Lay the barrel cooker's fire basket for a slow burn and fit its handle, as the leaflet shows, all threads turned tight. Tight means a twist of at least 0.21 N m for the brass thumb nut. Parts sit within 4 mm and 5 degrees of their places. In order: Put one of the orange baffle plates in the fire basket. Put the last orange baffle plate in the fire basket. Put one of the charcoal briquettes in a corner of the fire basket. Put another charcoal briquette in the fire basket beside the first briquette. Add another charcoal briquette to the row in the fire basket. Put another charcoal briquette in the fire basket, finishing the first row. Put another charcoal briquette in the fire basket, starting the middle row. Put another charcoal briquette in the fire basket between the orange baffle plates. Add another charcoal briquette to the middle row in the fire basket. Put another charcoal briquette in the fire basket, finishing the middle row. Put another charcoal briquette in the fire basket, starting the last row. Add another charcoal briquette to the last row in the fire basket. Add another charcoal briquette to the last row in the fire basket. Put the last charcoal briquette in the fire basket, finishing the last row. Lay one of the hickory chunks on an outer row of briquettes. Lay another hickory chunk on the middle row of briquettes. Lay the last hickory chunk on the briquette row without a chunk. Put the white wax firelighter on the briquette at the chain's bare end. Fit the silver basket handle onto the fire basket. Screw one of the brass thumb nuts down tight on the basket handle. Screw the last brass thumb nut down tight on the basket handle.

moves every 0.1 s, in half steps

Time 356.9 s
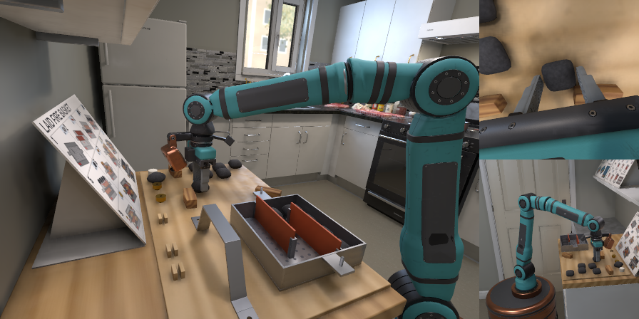C518 R474585429500600500551500414053

R501498498500500500496
R501498498500500500497
hold
R503496499500500500497
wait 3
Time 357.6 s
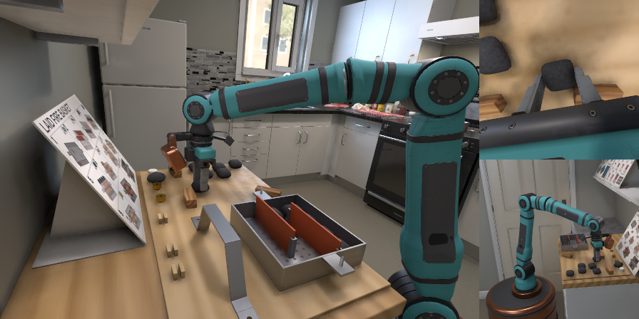C518 R474585429500600500551500414047

R502466497
R505434496
R513388487502500501500
R529364475503500502500
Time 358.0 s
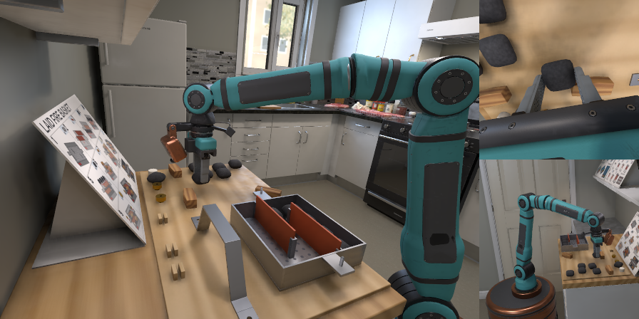C518 R474578428500600500551500414047

R561380443507502504500
R595416414512504507500
R619456389514506508500
R633480378516506509500
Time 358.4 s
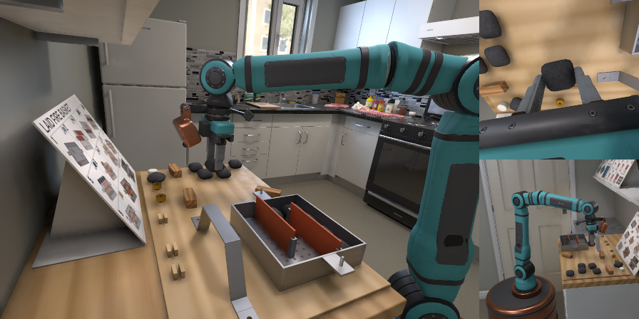C518 R487563416497600506549507413047

R636494375516506509500
R637498373516506509500
R638500373516508509500
R639500373516508509500
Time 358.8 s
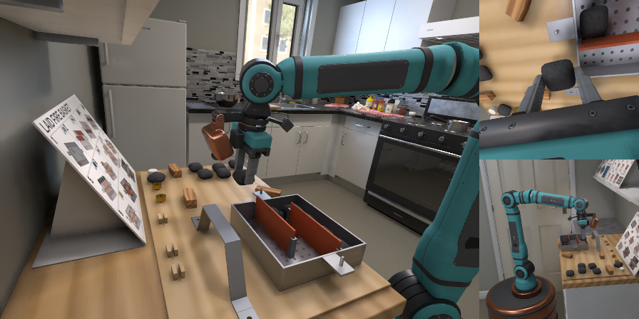C518 R507563397493599515546517413047

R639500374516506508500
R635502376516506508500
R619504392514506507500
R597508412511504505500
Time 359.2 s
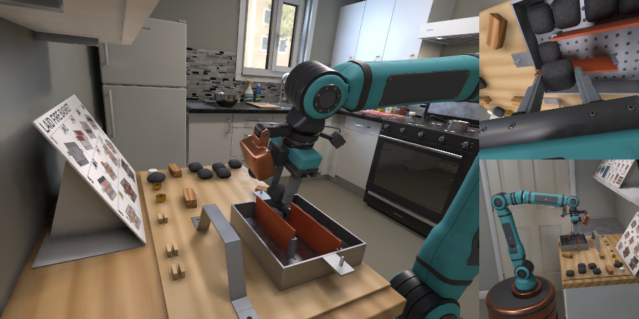C518 R527563379489596524542527413047

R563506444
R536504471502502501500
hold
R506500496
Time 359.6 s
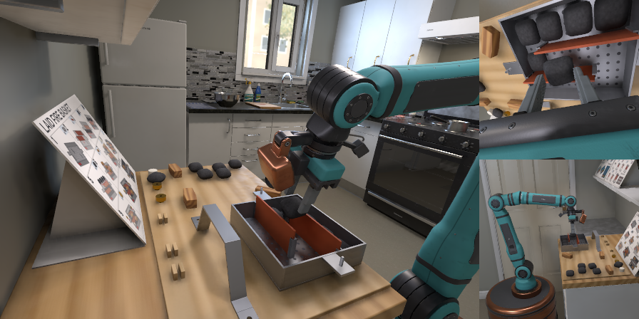C518 R532564374488596526541529413045

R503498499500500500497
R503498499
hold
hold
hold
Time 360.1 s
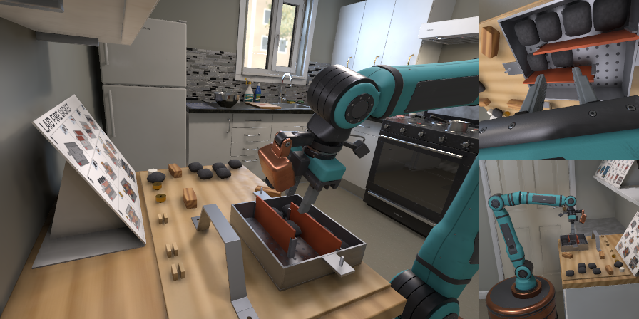C518 R533564373488596526541529413042

hold
R502506505491500496512
R499516511480502491500
R500536520465502486500
R497554525456504481500
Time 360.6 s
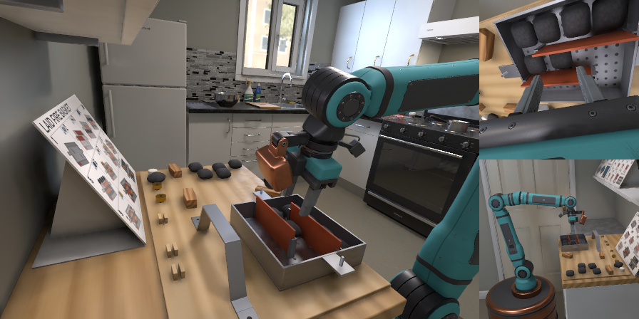C518 R533566374491597521541523412054

R499564522459504483500
R498562514471502487500
R500544509
R502524505493500497500
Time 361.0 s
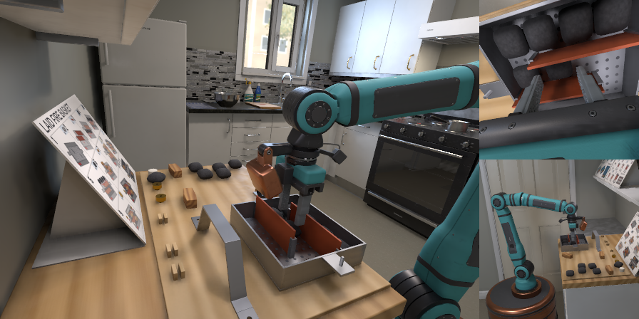C518 R532576377500600501541501409054

hold
R502500501
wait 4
R502500501
hold
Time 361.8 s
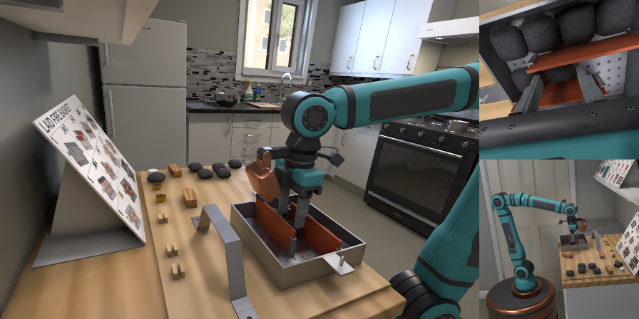C518 R532577377500600500541500409054

hold
R502522501
R502542501
R502548501
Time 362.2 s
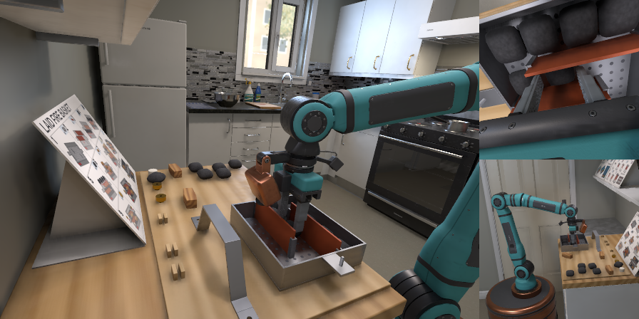C518 R532581377500600500541500409054

R502536501
hold
hold
hold
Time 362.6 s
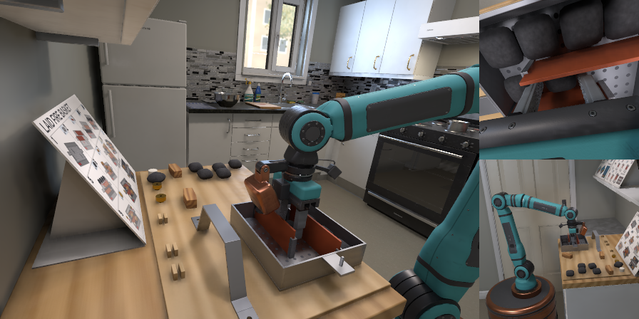C518 R532584378500600500541500409054

R502500501500500500497
R502498501500500500496
hold
R503498499500500500497
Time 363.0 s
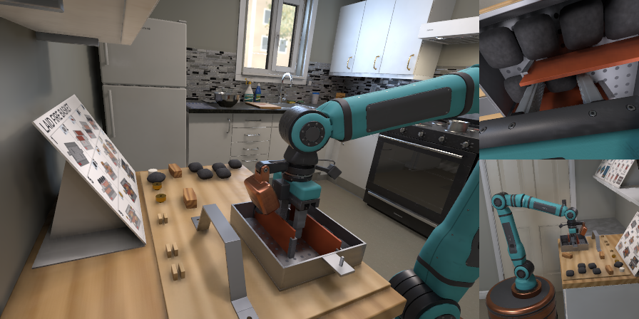C518 R532584378500600500541500409050

hold
R503498499500500500497
hold
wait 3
R500484500506500505500
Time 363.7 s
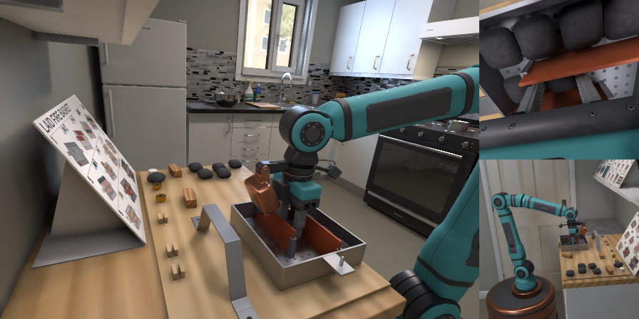C518 R532584377500600500541500409047

R497472501514500508500
R496468500528498515500
R495478502539498520500
R494496504542498519500
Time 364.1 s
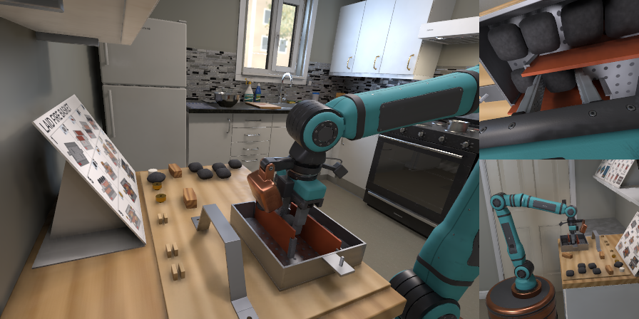C518 R532581378495599511541512410047

R493510506538498517500
R495516506526498512500
R495514506
hold
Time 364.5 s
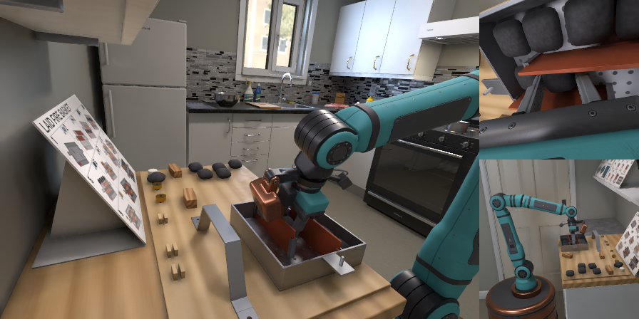C518 R530583378487595527540530413047

R501504503502500501504
R502500501
hold
hold
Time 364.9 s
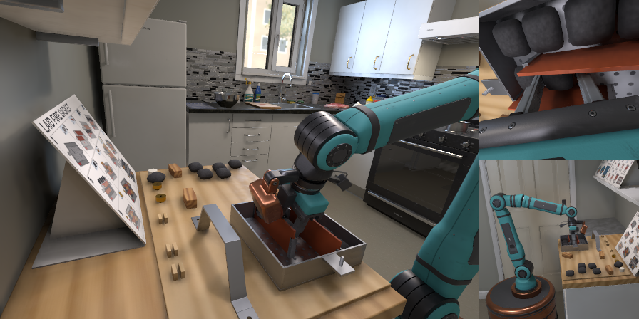C518 R530583379487595528540530414051

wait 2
R506470492
R509442486
R506406487
R496392498497498501506
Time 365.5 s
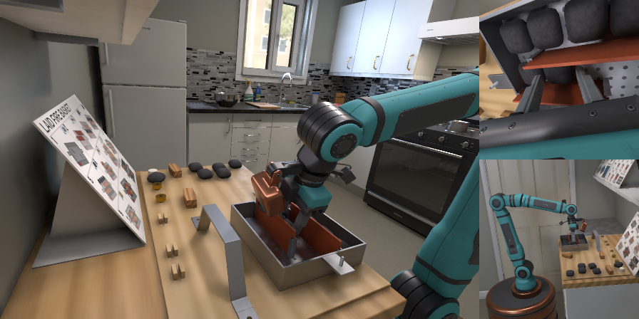C518 R531579377487595528540530414051

R466414540493498497500
R437446583489496495500
R413478620488496492500
R399492638487494494500
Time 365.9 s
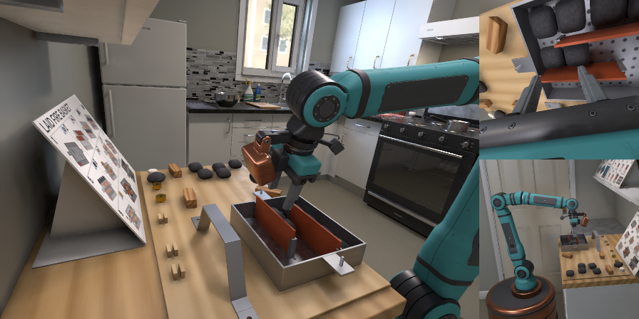C518 R524567385489597523542525413057

R396496647487494494500
R396498649487494494500
R395498651487494494500
R394500650488494494500
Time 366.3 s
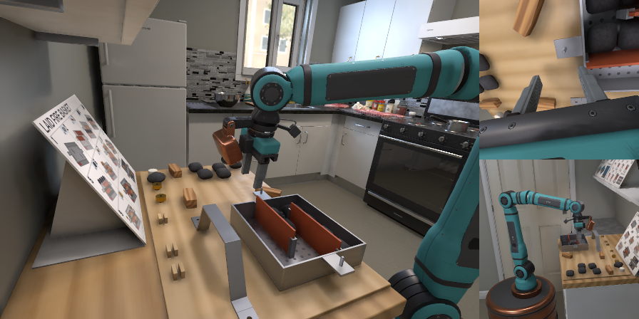C518 R510566404492598516545518413057

R395500650488496494500
R395500651488496493500
R394500650488496493500
R396502650488494493500
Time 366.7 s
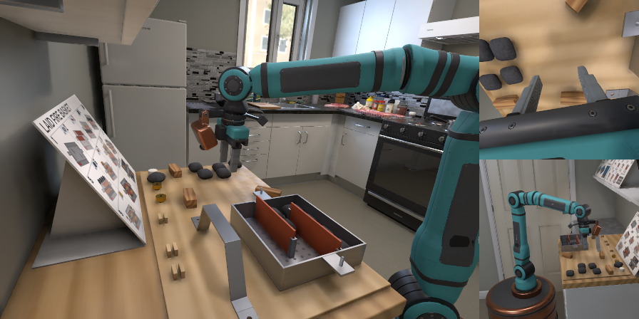C518 R494566426495599509548510413057

R398516645488494493500
R406534635488494493500
R428558602
R454572568495498497500
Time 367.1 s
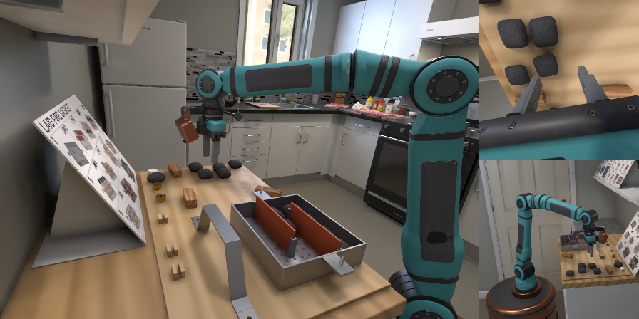C518 R478569448499600501551502414057

R478560533
R492536514
hold
hold
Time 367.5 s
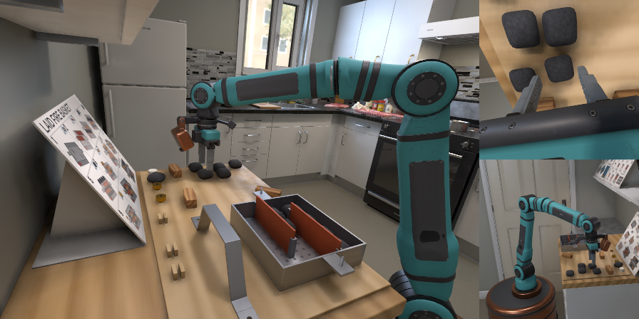C518 R474578454500600500551500414057

hold
hold
R502522497
R501542494500500500497
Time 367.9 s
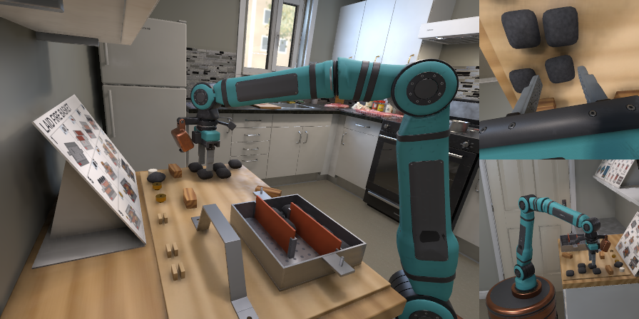C518 R474580454500600500551500414056

R501546494
R502534497
hold
R504504498
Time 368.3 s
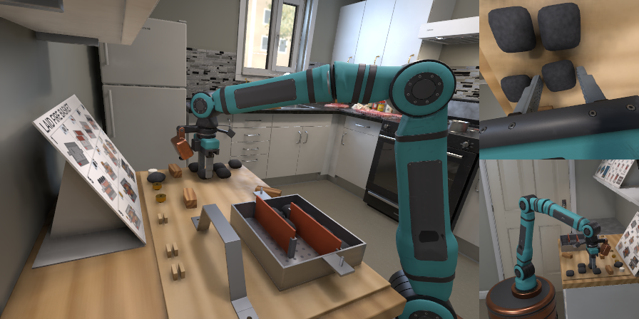C518 R474585454500600500551500414054

hold
R502498497500500500497
hold
R501496498500500500497
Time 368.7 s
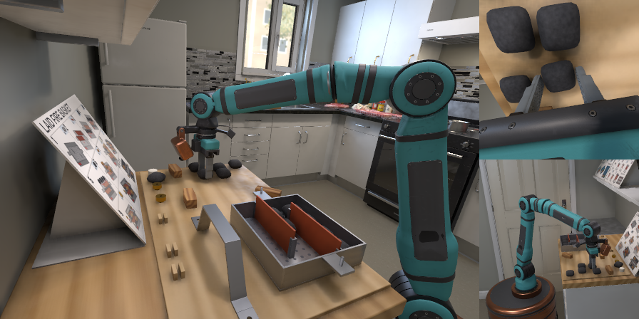C518 R474586454500600500551500414048

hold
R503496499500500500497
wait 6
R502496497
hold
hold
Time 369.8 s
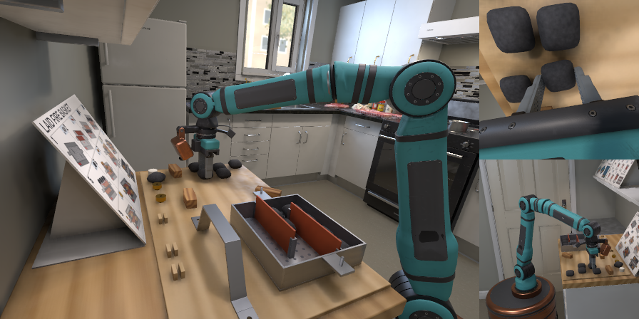C518 R474585454500600500551500414047

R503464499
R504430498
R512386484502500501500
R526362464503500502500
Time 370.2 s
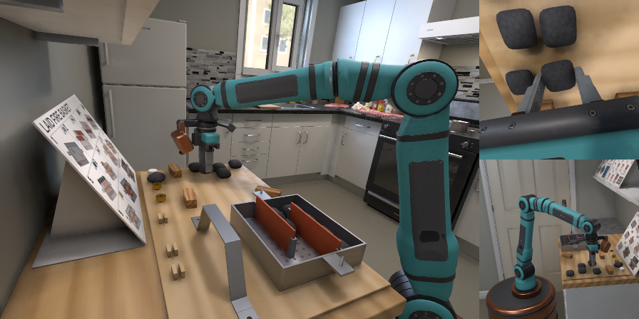C518 R474580453500600500551500414048

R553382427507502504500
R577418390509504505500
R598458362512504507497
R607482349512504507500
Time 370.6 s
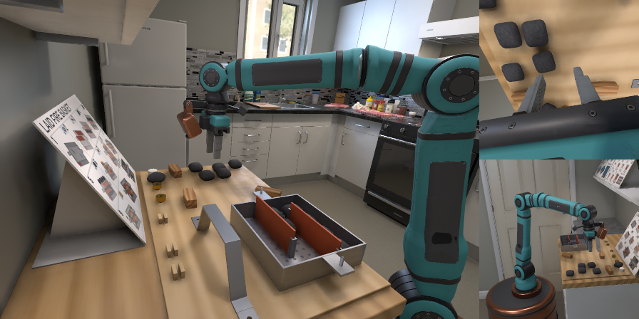C518 R481564443498600503550504414045

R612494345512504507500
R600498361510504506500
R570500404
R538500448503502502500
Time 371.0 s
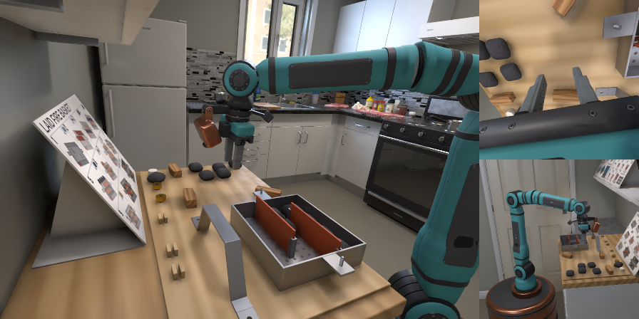C518 R497563421495599510548511413042

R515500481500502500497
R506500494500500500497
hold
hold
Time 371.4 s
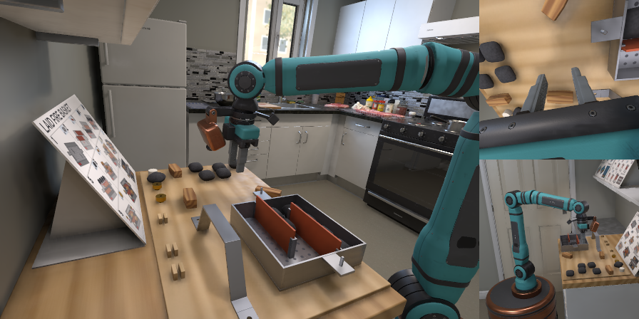C518 R500563417494599511548512413039

hold
R485508524498498499500
R465520552495498497518
R440538588491496495500
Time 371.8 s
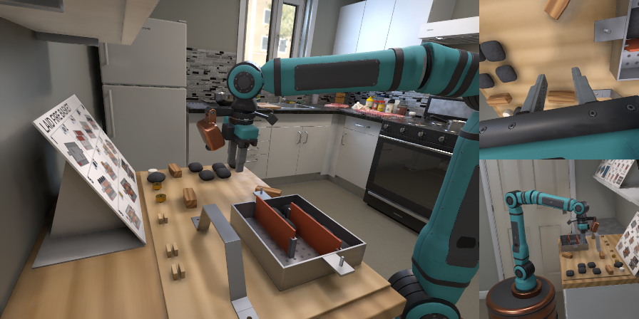C518 R498564419495599510548512413049

R420550616490494494500
R410556633490494494500
R406558640488492493500
R414554628490494494500
